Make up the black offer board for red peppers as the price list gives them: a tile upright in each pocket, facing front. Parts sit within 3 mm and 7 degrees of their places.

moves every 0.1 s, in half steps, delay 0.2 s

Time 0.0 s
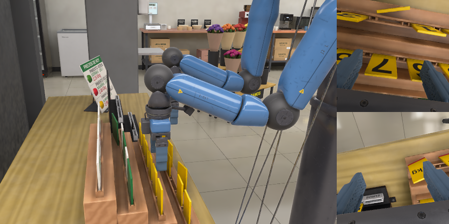C520 R504601517500600500518500402094e579567533 L494601436500600500518500402094e572561431

hold
R500494500 L500494500
R500480500e500482500 L500480500e500482500
R500466500e500464500 L500464500e500464500
R500460500e503456500 L500460500e500456500
R503468500e503466500 L503470500e500466500
R503484500e501482501 L501484501e500482500
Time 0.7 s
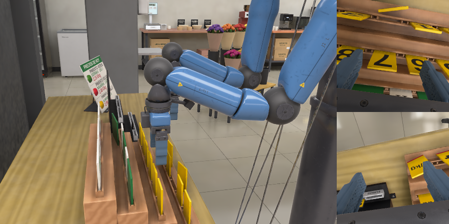C520 R504596517500600500518500402094e578563533 L494596436500600500518500402094e571557431

L500496500
hold
hold
hold
R504496496497496503500 L508496491500506500460
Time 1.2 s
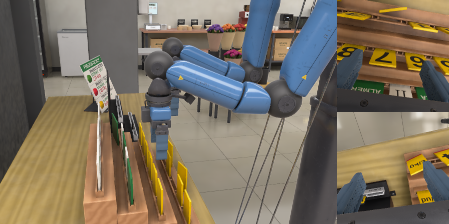C520 R504593517500600500518500402094e579558533 L494593436500600500518500402094e572552431

R508494491495492509500 L518496481500514500460
R513494482491486516500 L530496468500522500460
R517490478487482520500 L541496456500528500500
R520488475485480522500 L545498449500532500460
R522488474485480525500 L544502446500536500471
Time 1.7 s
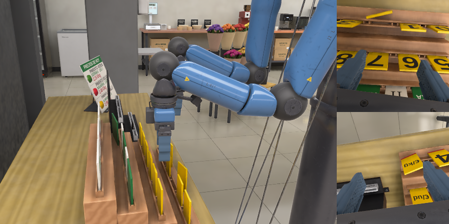C520 R506592514492599494526497404094e583559534 L498592431500600500505500400077e575554429

R522488474485478525500 L543506444500536500500
R522488474484478523500 L542510446499534499500
R520488472484478523500 L540514445499534499500
R522486474484478523500 L539516443500536500500
R522486474484478523500 L539516446500536500500
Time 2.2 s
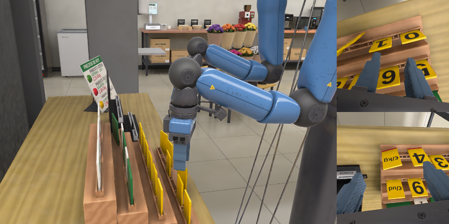C520 R512588507473593477546492412094e600557538 L510594416500600500473500404041e586557426

R523486472484478523500 L539518446497536500500
R523486472485478525500 L537520445497536500500
R524486474484478526500 L537522445500536500500
R524486474484478523500 L535522445500536500500
R524484474484480523500 L535522448499534499500
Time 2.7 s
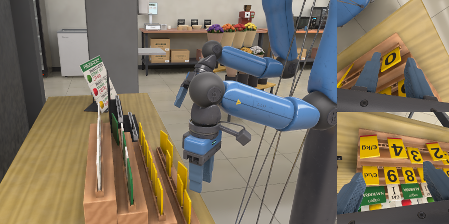C520 R518585500460581457566493425094e617553541 L521599400500600500442500419041e594558425

R520486478487484520500 L528518458499528499500
R515490484489488515500 L520514469500520500500
R508494488493492507500 L512508481500512500500
R505498494496494504500 L507504490499506501500
hold
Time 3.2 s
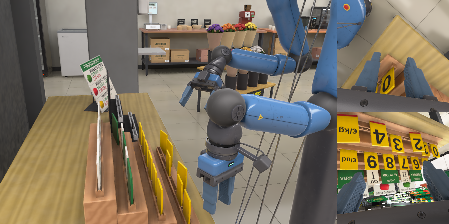C520 R523581494454567441577497437094e628547542 L529604389500600501423500436041e598558425

hold
hold
L500500500 B500498500
B500493498
B501485496
B502476494
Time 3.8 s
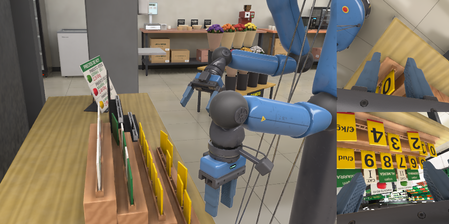C520 R524581493455565440579498438094e629547542 L529604388499600500422500437041e599558425

L499496507499500499500 B502469492
L498496509 B502462490
B503456488
B504451487
B503447486
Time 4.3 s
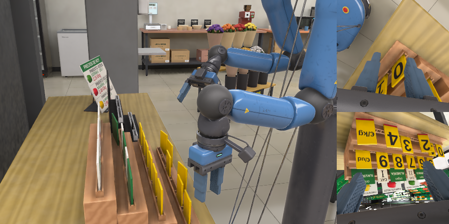C520 R521581509453566441577498436094e627547555 L523604404500600500420500439041e594558439

B503444485
B503442485
B504441485
B503440484
B503441484
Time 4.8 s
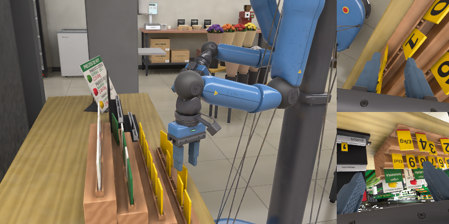C520 R515581543450566443574498432094e624547583 L512604438500600500417500444041e585558469

B503443485
B504446486
B503450487
B503455488
B502462490
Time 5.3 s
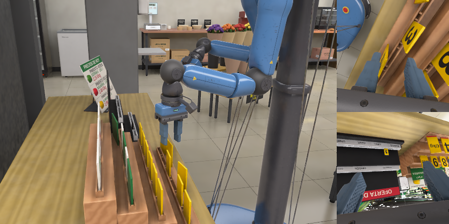C520 R512581581447565446569498428094e623547613 L502604476500600500414500449041e577558502

B502468491
B502475493
B502482495
B501491498
hold
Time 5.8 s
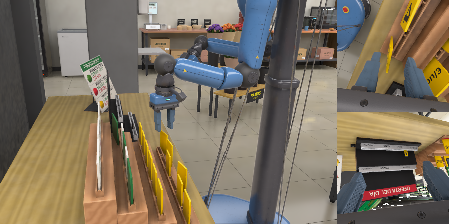C520 R511581604445565448567497426094e623547632 L497604500500600500412500452041e573558524

hold
hold
hold
hold
hold
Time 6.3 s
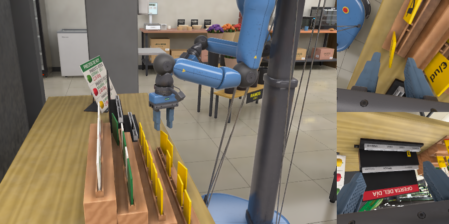C520 R511581606445566449566498425094e623547634 L497604501500600500412500452041e572558526

L503510503 B500500500
L504524501500500500484
L504532498
L500534497
L501528499
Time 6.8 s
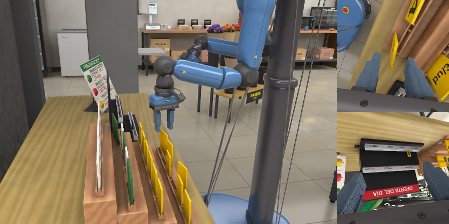C520 R510581607445565449566498425094e623547634 L497607502500600500412500452041e573558526

L501518501
L499508501
hold
hold
L500500500500500500476
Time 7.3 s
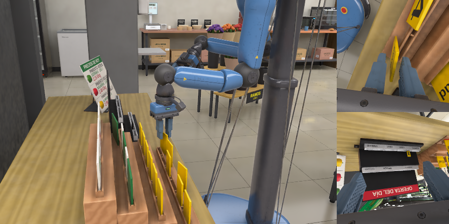C520 R511581606445565449566498425094e623547634 L498613502500600500412500452025e574559526

hold
hold
hold
hold
hold
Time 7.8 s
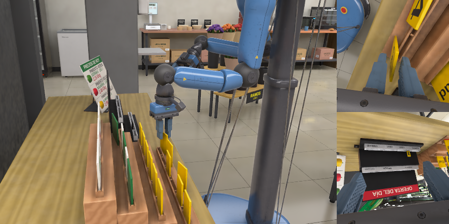C520 R511581606445566449566498425094e623547634 L497613502500600500412500452016e574559526

hold
hold
L501482499
L500464500
L499458501
L497460506
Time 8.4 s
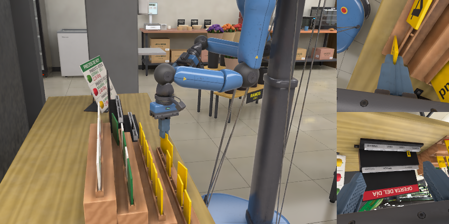C520 R511581606445566449566498425094e623547634 L498612502500600500412500452004e574559526

L491458522
L482456543
L470458568500504500500
L460462585500510500500
L454476594500512500500
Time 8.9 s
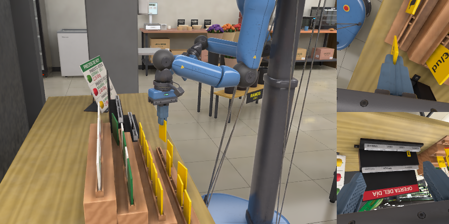C520 R511581606445566449566498425094e623547634 L495600507500600500412500452004e571558526

L454492597501512499500
L453504598503512500500
L453512598501512501500
L453516598501512501500
L453514598500512500500
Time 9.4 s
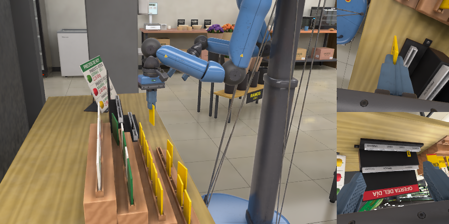C520 R511581606445566449566498425094e623547634 L483595532500600499408500462004e561557529

L452512597500512500500
L452510597501512501500
L453510598503512500500
L453508598503512500500
L452510597501510501500
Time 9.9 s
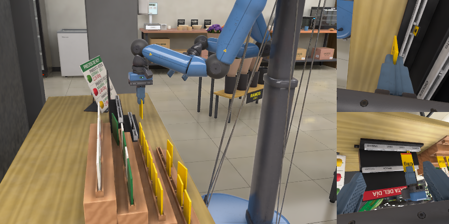C520 R511581606445566449566498425094e623547635 L471599559500600499404500473004e546552537

L454514591501506501500
L463516572
L472514551
L484510529
L491506513
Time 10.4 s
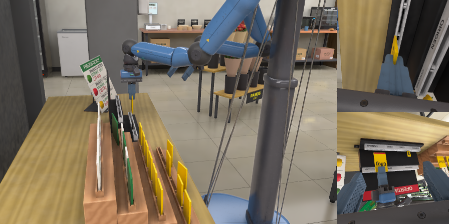C520 R510581606445566449566498425094e623547635 L459602584500600500402500480004e531542550

L496502504
hold
hold
hold
L500508500
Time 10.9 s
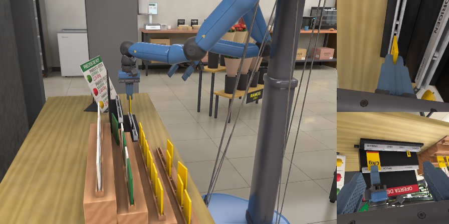C520 R511581606445566449566498425094e623547634 L456604588500600500402500480004e528539553

L500518500
L500526500
L501528499
L501526499
L500522500
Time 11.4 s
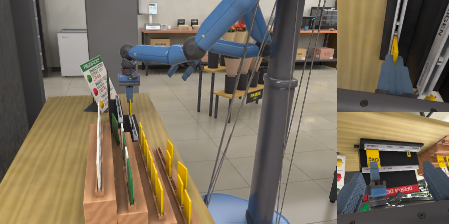C520 R511581606445565449566498425094e623547634 L456608588500600500402500480004e527538553

L500512500499500499500
hold
hold
L501502499500500500510
L501502499500500500506
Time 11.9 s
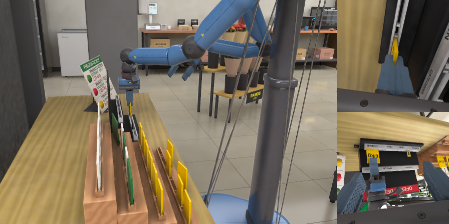C520 R511581606445565449566498425094e623547634 L456612588500600500402500479004e526538553

hold
hold
hold
hold
hold
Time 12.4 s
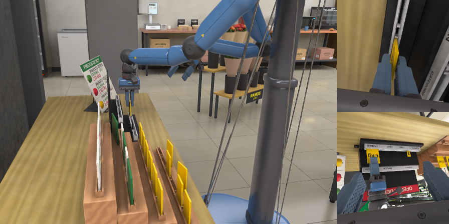C520 R511581606445566449566498425094e623547634 L456612588500600500402500479009e526538553

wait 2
L500482500500500500516
L500466500
L499462499
L501466493
L505466474
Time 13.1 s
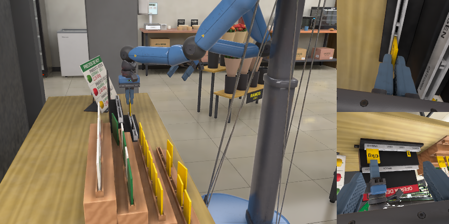C520 R510581606445566449566498425094e623547634 L456608588500600500402500479010e527538553

L505464453500500500516
L508460429
L513458412
L516462403
L517470402
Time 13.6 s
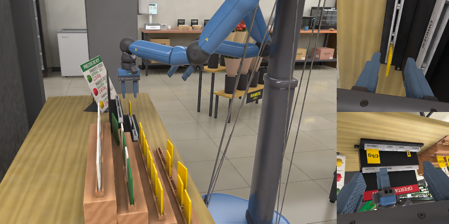C520 R511581606445565449566498425094e623547634 L457598578500600500402500479041e531543547

L518478400
L520482399
L520488399
L520492399
L521496397
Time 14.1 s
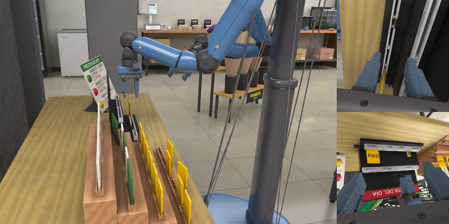C520 R511581606445565449566498425094e623547634 L462590551500600500402500480041e539549536

L523500396
L521504397
L523504399
L525504398
L524506397
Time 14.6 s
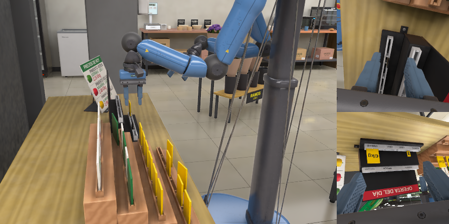C520 R511581606445565449566498425094e623547634 L468590522500600500402500480041e545552526

L525506398
L527504400
L528504401
L527506405
L522508425
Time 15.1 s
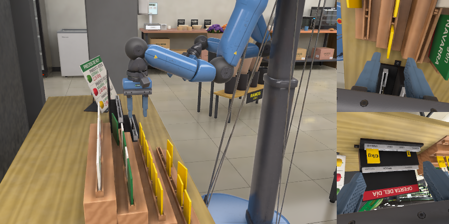C520 R511581606445565449566498425094e623547634 L475591494500600500402500480041e548553518

L518508448
L511504470
L504502484
L500500494
hold
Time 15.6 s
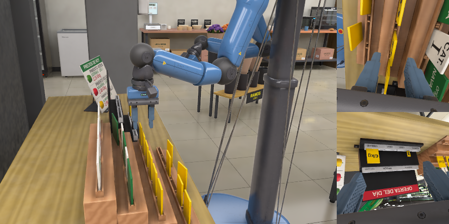C520 R511581606445566449566498425094e623547634 L481593476500600500402500480041e549553512

hold
L501512501
L501526501500500500484
L501534501
L500538500
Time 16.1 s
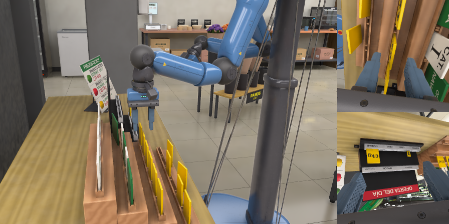C520 R511581606445566449566498425094e623547634 L481595475500600500402500480041e550553512

L500530500
L500520500
L500510500
hold
hold
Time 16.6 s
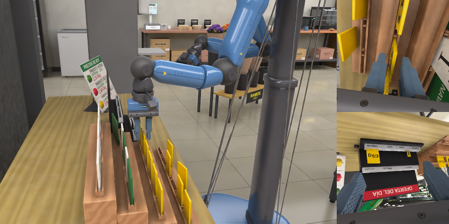C520 R511581606445566449566498425094e623547634 L481602475500600500402500480025e551553513

L501498501500500500476
hold
L500500500
hold
hold
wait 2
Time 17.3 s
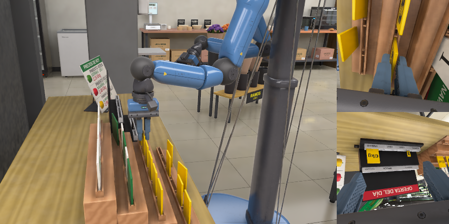C520 R511581606445566449566498425094e623547634 L481603476500600500402500480006e551553513

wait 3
L501482499
L501466499
L501460501
L503462506
L513464518
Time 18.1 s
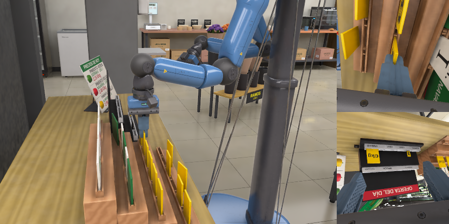C520 R511581606445566449566498425094e623547634 L481599475500600500402500480004e551553513

L525466534499500501500
L533472555497500506500
L536478574498500511500
L526488589499500510500
L511498597500500506500
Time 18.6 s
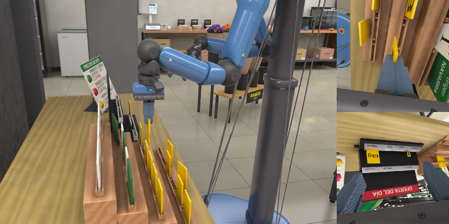C520 R510581606445566449566498425094e623547634 L485590483498600498402497479004e556555517

L494508604501500499500
L482514603
L472518602503500494500
L466520599504500493500
L463518599504500493500
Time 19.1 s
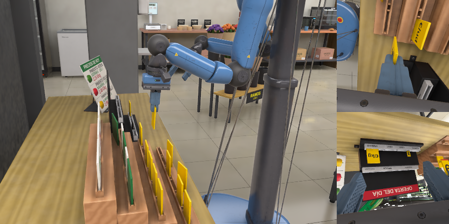C520 R511581606444565449566498425094e623547635 L487590509494600497402493479004e565558525

L462518598504500493500
L459520598
L456520598
L453520595
L453520593
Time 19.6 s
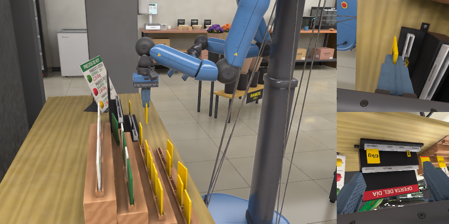C520 R511581606445566449566498425094e623547634 L478595536500600499402500479004e555555530

L451522591
L451524586
L459520565
L471516544
L481510526
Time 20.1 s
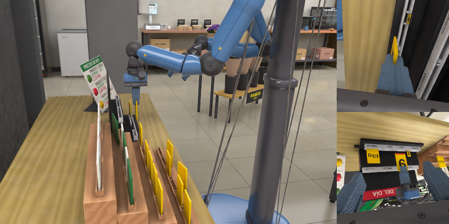C520 R511581606445566449566498425094e623547635 L465601561501600499402500479004e541550539

L489506512
hold
hold
hold
L499508501
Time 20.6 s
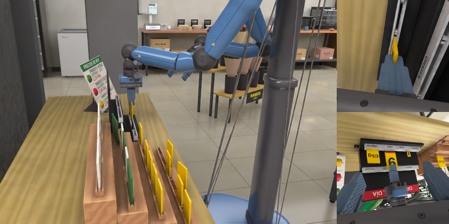C520 R511581606445566449566498425094e623547634 L460604568500600500402500479004e536547542

L499518501500502500500
L499524501
L500528500
L500526500
L500520500
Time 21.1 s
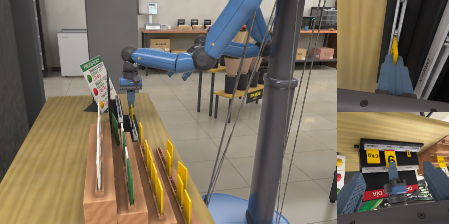C520 R511581606445565449566498425094e623547634 L460607568500600500402500480004e536547542

L500510500
hold
hold
L500500500500500500510
L500500500500500500506
hold
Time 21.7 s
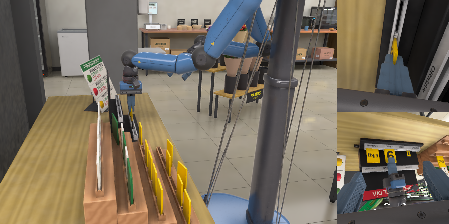C520 R511581606445565449566498425094e623547634 L460612568500600500402500480004e535546542

hold
hold
hold
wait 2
L500482500500500500516
L501464499
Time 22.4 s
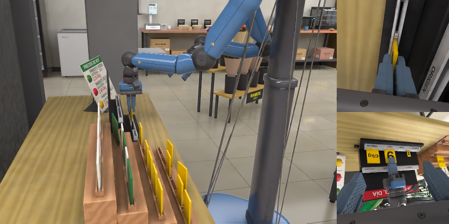C520 R511581606445565449566498425094e623547634 L460612568500600500402500480009e535546543

L503462497
L505466491
L513464474
L523462451499500499520
L534460428
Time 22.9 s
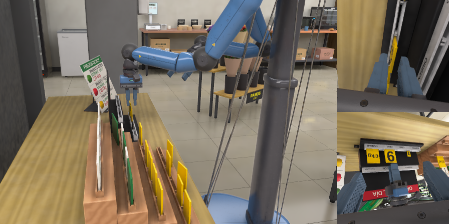C520 R511581606445565449566498425094e623547634 L461603567500600500402500480025e536547542

L542462413500496500500
L546470406
L548482403500496500500
L548496403499494499500
L547508402499494499500
